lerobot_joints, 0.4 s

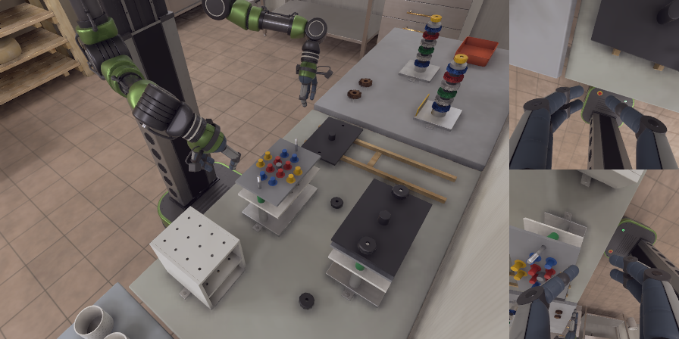R joints 15 -4 103 38 -75 142, 470 -225 219, -7 25 -97, -90 -44 -5, 44, tips 0 -31 146, 12 30 147, -12 30 146. L joints 23 -5 86 40 -88 77, 402 284 93, 1 0 -100, 24 -97 1, 31, tips 0 25 145, 12 -23 146, -12 -23 147. Torso joints 825. Base. Camera 939 -572 800, -49 48 -73, 77 64 -9
{"right_j1.pos": 15.1, "right_j2.pos": -3.7, "right_j3.pos": 103.1, "right_j4.pos": 37.9, "right_j5.pos": -74.8, "right_j6.pos": 141.9, "right_grip.pos": 35, "right_thumb_x.pos": 0.0, "right_thumb_y.pos": -31.0, "right_thumb_z.pos": 145.6, "right_index_x.pos": 11.5, "right_index_y.pos": 30.0, "right_index_z.pos": 146.6, "right_middle_x.pos": -11.5, "right_middle_y.pos": 30.3, "right_middle_z.pos": 146.3, "left_j1.pos": 22.9, "left_j2.pos": -5.3, "left_j3.pos": 85.6, "left_j4.pos": 39.6, "left_j5.pos": -88.2, "left_j6.pos": 77.0, "left_grip.pos": 24, "left_thumb_x.pos": 0.0, "left_thumb_y.pos": 24.7, "left_thumb_z.pos": 145.1, "left_index_x.pos": 11.5, "left_index_y.pos": -23.1, "left_index_z.pos": 146.4, "left_middle_x.pos": -11.5, "left_middle_y.pos": -23.4, "left_middle_z.pos": 147.0, "t1.pos": 824.8, "forward.pos": 0.0, "left.pos": 0.0, "turn_left.pos": 0.0}

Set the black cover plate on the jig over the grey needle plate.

{"right_j1.pos": 15.1, "right_j2.pos": -3.7, "right_j3.pos": 103.2, "right_j4.pos": 37.9, "right_j5.pos": -74.9, "right_j6.pos": 141.9, "right_grip.pos": 35, "right_thumb_x.pos": 0.0, "right_thumb_y.pos": -31.7, "right_thumb_z.pos": 145.5, "right_index_x.pos": 11.5, "right_index_y.pos": 30.1, "right_index_z.pos": 146.5, "right_middle_x.pos": -11.5, "right_middle_y.pos": 30.4, "right_middle_z.pos": 146.2, "left_j1.pos": 23.0, "left_j2.pos": -5.3, "left_j3.pos": 85.7, "left_j4.pos": 39.6, "left_j5.pos": -88.2, "left_j6.pos": 77.0, "left_grip.pos": 25, "left_thumb_x.pos": 0.0, "left_thumb_y.pos": 24.4, "left_thumb_z.pos": 145.0, "left_index_x.pos": 11.5, "left_index_y.pos": -23.5, "left_index_z.pos": 146.5, "left_middle_x.pos": -11.5, "left_middle_y.pos": -23.4, "left_middle_z.pos": 147.2, "t1.pos": 824.8, "forward.pos": 76.1, "left.pos": -35.9, "turn_left.pos": 0.0}
